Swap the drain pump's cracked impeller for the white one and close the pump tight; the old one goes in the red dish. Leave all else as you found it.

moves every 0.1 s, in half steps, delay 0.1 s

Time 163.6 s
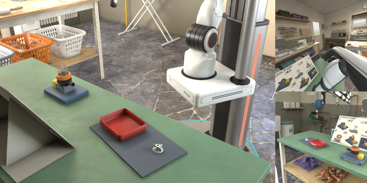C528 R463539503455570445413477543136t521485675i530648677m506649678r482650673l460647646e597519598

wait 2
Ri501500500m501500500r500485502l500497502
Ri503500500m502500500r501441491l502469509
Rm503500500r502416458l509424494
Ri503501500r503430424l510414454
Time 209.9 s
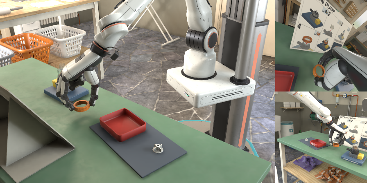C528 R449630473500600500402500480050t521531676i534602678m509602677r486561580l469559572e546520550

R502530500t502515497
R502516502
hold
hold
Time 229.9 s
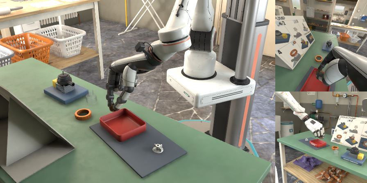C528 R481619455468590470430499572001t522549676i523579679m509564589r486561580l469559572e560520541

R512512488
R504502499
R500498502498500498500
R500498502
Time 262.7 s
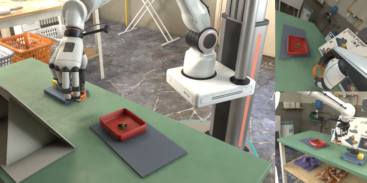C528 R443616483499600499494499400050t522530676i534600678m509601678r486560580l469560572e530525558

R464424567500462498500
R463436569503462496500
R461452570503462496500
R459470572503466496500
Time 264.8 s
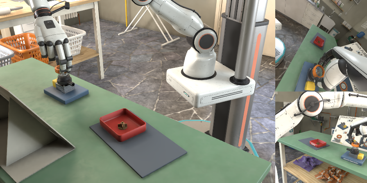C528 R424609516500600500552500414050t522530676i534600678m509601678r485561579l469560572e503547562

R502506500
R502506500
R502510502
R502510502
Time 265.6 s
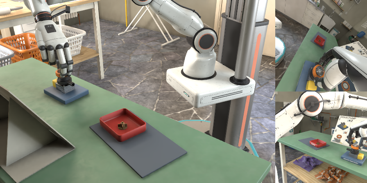C528 R424613516500600500552500414050t522529676i534600678m509601678r485561579l469560572e503547562

R502508500
R502506500t501519497m500490497
R502498500
hold
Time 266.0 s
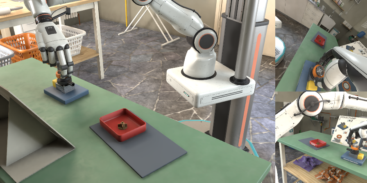C528 R424614516500600500552500414050t522529676i534600678m509601678r485561579l469560572e504547562

hold
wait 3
R500500502500516500500
R500500502500536500500t500518496i499491498m500491497
R502500502500556500500t500517497
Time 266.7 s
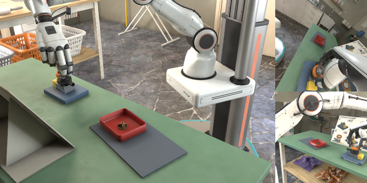C528 R424614516500600500544500410050t522529677i534600678m509601678r485561579l469560572e507543563

R502500502500572502500
R502498502499582504500i498492499m500492498
R501498504499586504500t502517497
R501500504499582504500
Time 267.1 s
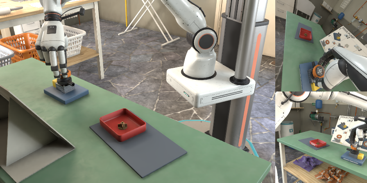C528 R424614516502600501491501400050t520529676i534600678m509601677r485561579l469560572e523528567

R504500503499578504500
R504500503499574504500
R504500503501566504500
R504500503501556504500
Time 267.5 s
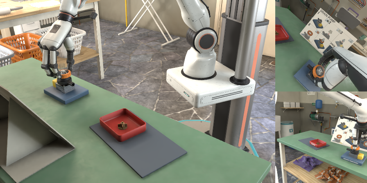C528 R424614516502600499437501422050t520529676i533601678m509601678r485561579l469560572e538520567

R504500503502550502500
R504500503502546502500
R504500503502544502500
R504500503502540502500
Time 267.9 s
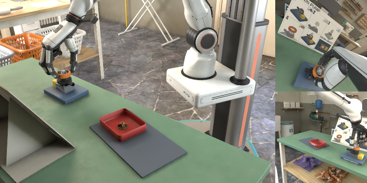C528 R424614516501600499415500447050t521529676i533601678m509601678r485561579l469560572e543518567

R504500503502542500500
R504500503504542501500
R504502503504544501500t502515497
R504502503502546500500
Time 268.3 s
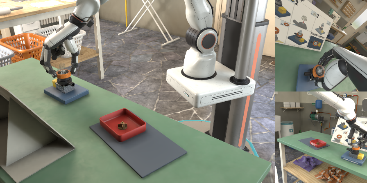C528 R424614516500600499402500480050t521530676i533601678m509601678r485561579l469560572e547517565

R504502503502554498500
R502502502502564498500
R502500502504568501500
R502500500504578501500
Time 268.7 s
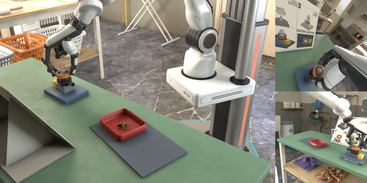C528 R424614516500600498403500523050t522530676i533601678m509601678r485561579l469560572e544519560

R502500502502588498500
R502500502502588498500
R502500500502588498500
R502500500503580496500
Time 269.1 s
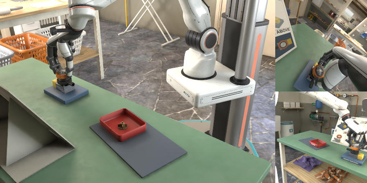C528 R424614516499600499436500577050t522529676i533600678m509601678r485561579l469560572e532527549

R502500500503566496500
R502500500500548498500
R502500500500526498500
hold
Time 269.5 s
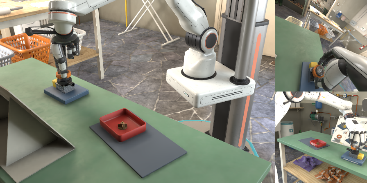C528 R424614516499600500473500596050t521529676i533600678m509601678r485561579l469560572e524534543

hold
Rt501514498i499492498m500493498
R502500502500496498500t501506499i500496499m500497499
R502500502500492500500t500499500i500501500m500501500
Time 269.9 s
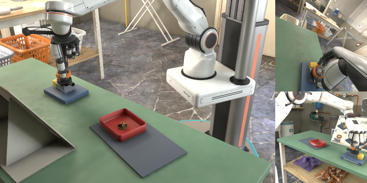C528 R424614516500600500476500597050t521529676i533601678m509601678r485561579l469560572e522536542

R502500500500482500500
R502498500500456500500t499499500i500502500m500502500
R502500502500428500500t500498500i500502500m500502500
R504496503498416502500t500497500i500502500m500503500
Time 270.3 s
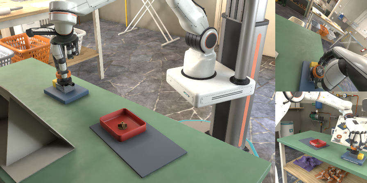C528 R423615516501600501453500588054t522527676i534603678m509603678r485561579l469560572e530529547

R502496502498414502500t500498500m500502500
R502494502498414502500t500501500i500503500m500502500r500497504l501497503
R502496502498414502500l501497504
R501494504497418504500r501496505l501496505
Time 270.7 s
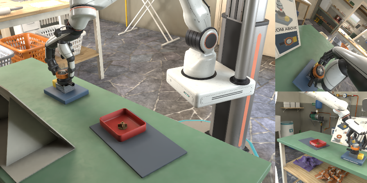C528 R424615516502600501408501540059t522526676i533606678m509606678r485559582l469558574e542520558

R501496504495430503500r501499507l500499507
R502494502496442501500i500499500r501499506
R502494502498450502500r500499505l501500505
R499496504498456502500r499500503
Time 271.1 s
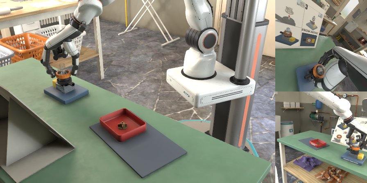C528 R424615516501600501400501491058t522527676i534606678m509606678r487557589l469556582e546517564

R499496506496458501500r499500503l501500502
R499496504496460501500
R500496502498460502500r500501502l500500501
R500498502498458500500
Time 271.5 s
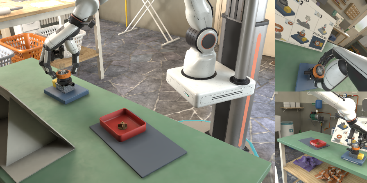C528 R424615516500600501409500459058t522527676i534606678m509606678r486557593l470556584e545518566

R500498502498456500500
R500496502496452499500
R502496502496448499500
R500496502498442500500
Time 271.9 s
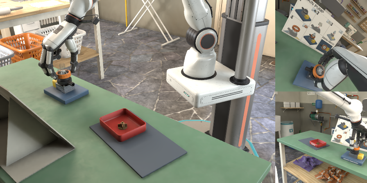C528 R424615516500600501425500434058t522527676i534606678m509606678r486557594l469556584e541519567

R500498502498438498500
R500498502498432498500
R500498502498422498500
R500498502498416498500
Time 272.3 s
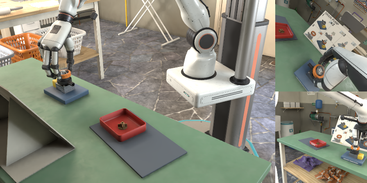C528 R424614516499600501470500405058t522527676i534606678m509606678r486557594l469556584e526526567

R500498502499416496500
R500498502499418496500
R500500502501432496500
R502500502501446496500
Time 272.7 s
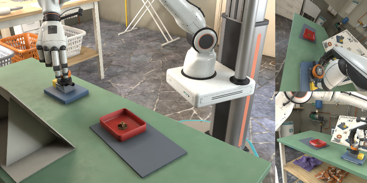C528 R423614516498600499531500405058t522527676i534606678m509606678r486557594l469556584e509540564

R502498500501468496500
hold
hold
hold
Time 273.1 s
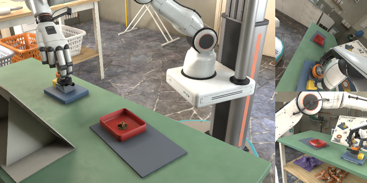C528 R423614516499600500549500413058t522527676i534606678m509606678r486557594l469556584e504546563

Rt500501500i500497499m500498500
R502498500500502500500t500504500i500494499m500495500
R502498500500508500500
R502498502500516500500t499504500i500501500m500495500
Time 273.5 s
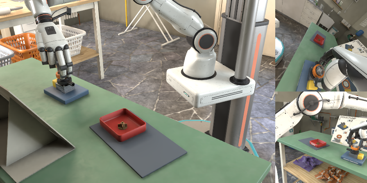C528 R423614516500600500548500412053t522529676i534603678m509603678r486557594l469556584e505545563

R502498502500540500500t500499500m500499500
R502498502500564500500t501505500i499497500m500497499r500500499l501500499
R504498503500576502500t502511498i499493499m500495498r500500496l501501496
R504498503499582504500t502517497i499491499m500492498
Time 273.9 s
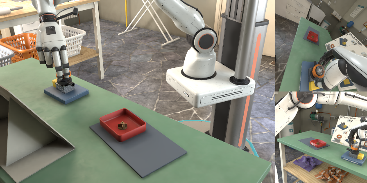C528 R423615516501600501515501401052t521529677i533603678m509602678r486557593l470556584e515534566

R504498503499586504500r500500496l501501496
R504498503499582504500t502516497i499492499m500492498r500500496l501501497
R504498503499578504500r500500496l501501497
R504498501499566504500r500501496l500501497
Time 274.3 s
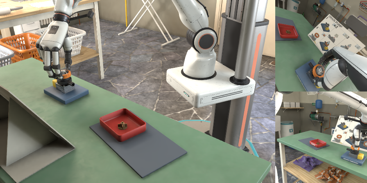C528 R423615516502600500454501411050t521530676i533602678m509601678r486557587l470557579e533522567

R504498501501560504500r500501496l500501497
R504500501501554504500
R504500501502548502500r499501496l500501497
R504500501502544502500
